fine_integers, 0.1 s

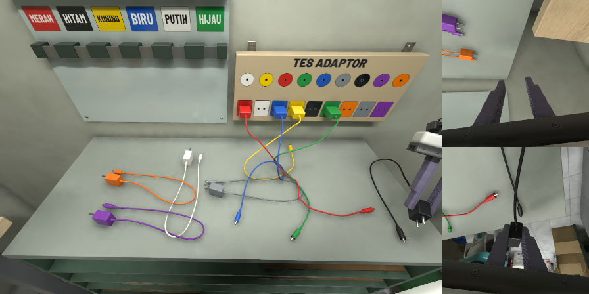R 242 -535 94, -39 41 -83, -73 -68 0, 23. L 484 370 214, 70 2 -71, -3 100 0, 40. Base. Head -16 43. Camera 150 -23 501, 70 -20 -68, -28 -96 0
24208,-53514,9353,-25703,11140,7942,2271,48436,36971,21376,-415,23606,161,4042,0,0,0,-2786,7520

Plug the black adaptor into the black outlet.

26019,-50752,11254,-23536,14044,7170,24,48437,36948,21391,-415,23607,163,4042,3,-3,0,-2766,7503
